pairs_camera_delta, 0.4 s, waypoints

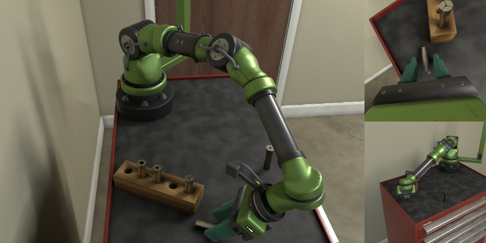R 70 210 745, -60 46 65, 34 -59 73, 41. Camera 651, 0 -78 -62

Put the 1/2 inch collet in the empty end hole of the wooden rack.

position x=-2 y=+0 z=+0 grip=-40
